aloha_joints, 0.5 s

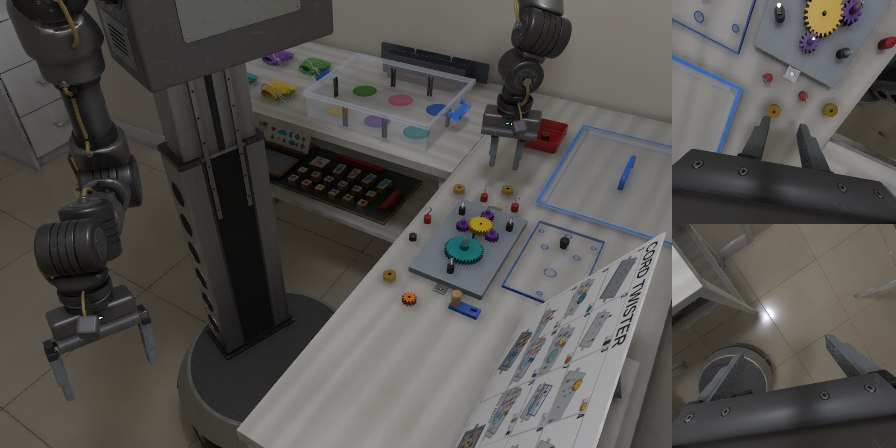R joints -12 -2 23 127 7 -100 -29, 333 -402 96, 23 -13 -97, -1 -99 13, 110. L joints 73 71 -117 112 -51 -20 -112, 330 469 88, 0 0 -100, -83 -55 0, 38. Torso joints 867. Base. Camera 954 -413 789, -63 44 -64, 60 80 -4
[1.282, 1.245, -2.039, 1.951, -0.891, -0.341, -1.952, 0.34, -0.216, -0.039, 0.401, 2.213, 0.120, -1.738, -0.510, 1.00, 0.867, 0.000, 0.000, 0.000]

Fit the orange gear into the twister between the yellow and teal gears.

[1.289, 0.890, -2.007, 2.012, -1.025, -0.428, -1.580, 0.34, -0.215, -0.043, 0.405, 2.211, 0.124, -1.734, -0.518, 1.00, 0.868, 0.000, 0.000, 0.000]
